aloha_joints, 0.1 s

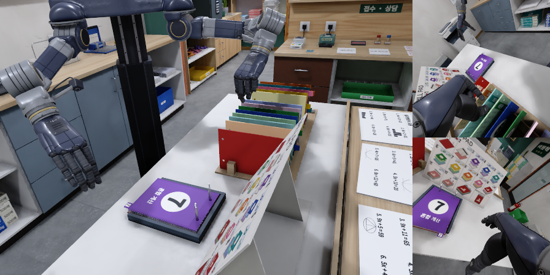R joints 19 76 -49 43 63 -71 -23, 709 -160 188, 0 0 -100, 81 58 0, 96, tips 15 -12 123, 21 106 124, 4 106 125, -13 107 122, -28 104 102. L joints 68 85 -75 80 107 -81 -48, 498 328 218, -4 4 -100, -51 86 6, 3, tips 15 -34 125, 15 -60 126, 6 -43 74, -10 -40 66, -22 -39 60. Torso joints 574. Base. Camera 1318 5 562, -85 19 -48, 25 97 -6
[1.184, 1.476, -1.314, 1.389, 1.871, -1.415, -0.835, 0.03, 0.015, -0.034, 0.125, 0.015, -0.060, 0.126, 0.006, -0.043, 0.074, -0.010, -0.040, 0.066, -0.022, -0.039, 0.060, 0.331, 1.321, -0.847, 0.748, 1.101, -1.231, -0.408, 1.00, 0.015, -0.012, 0.123, 0.021, 0.106, 0.124, 0.004, 0.106, 0.125, -0.013, 0.107, 0.122, -0.028, 0.104, 0.102, 0.574, 0.000, 0.000, 0.000]

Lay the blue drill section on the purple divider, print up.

[1.281, 1.426, -1.309, 1.255, 1.933, -1.471, -0.820, 0.04, 0.015, -0.034, 0.125, 0.015, -0.060, 0.125, 0.006, -0.043, 0.074, -0.010, -0.041, 0.065, -0.021, -0.039, 0.059, 0.331, 1.321, -0.847, 0.747, 1.101, -1.231, -0.408, 1.00, 0.015, -0.012, 0.123, 0.021, 0.106, 0.124, 0.004, 0.106, 0.125, -0.013, 0.107, 0.122, -0.028, 0.104, 0.102, 0.574, 0.000, 0.000, 0.000]
